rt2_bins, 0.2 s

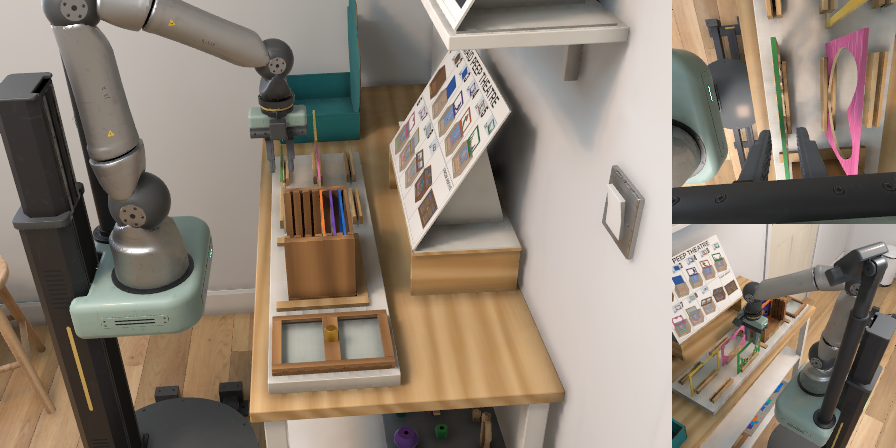R 312 99 149, 0 0 -100, 100 1 0, 26. Camera 374 -1285 871, 3 85 -53, 100 -5 -3

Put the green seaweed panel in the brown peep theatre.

0 128 128 128 128 128 128 255
